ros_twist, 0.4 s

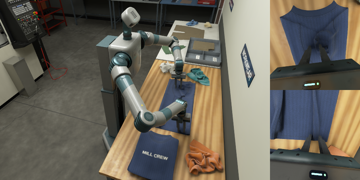R 565 -252 842, 16 0 -99, 99 1 16, 31. L 461 256 849, 11 0 -99, 99 1 11, 35. Base. Camera 542 -1170 1941, -27 72 -63, 94 34 -2

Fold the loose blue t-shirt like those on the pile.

right_twist: {linear: {x: -0.016, y: 0.000, z: -0.004}, angular: {x: 0.00, y: 0.22, z: 0.00}}
right_gripper: {position: 0.031}
left_twist: {linear: {x: -0.023, y: -0.001, z: -0.005}, angular: {x: 0.00, y: 0.15, z: 0.00}}
left_gripper: {position: 0.035}
cmd_vel: {linear: {x: 0.000, y: 0.000}, angular: {z: 0.000}}
